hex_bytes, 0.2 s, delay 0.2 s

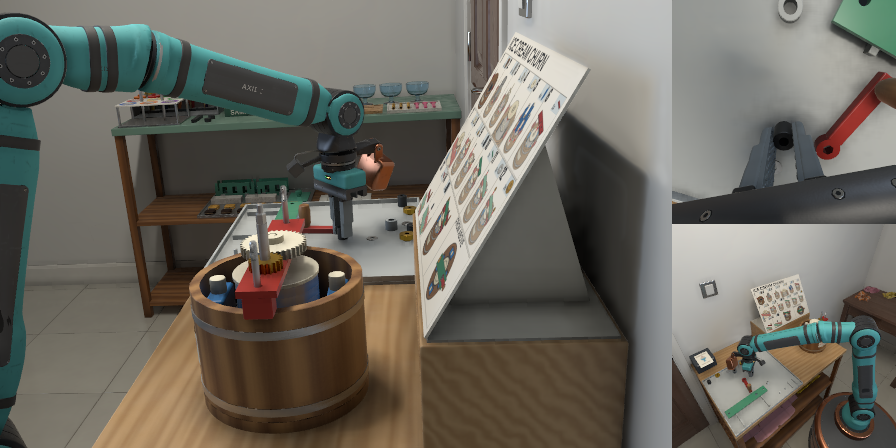R -18 452 1311, 0 100 0, -55 0 83, 18. Camera 1284, -2 32 95, 100 7 0

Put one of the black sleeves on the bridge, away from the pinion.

99B654694800800800FF8
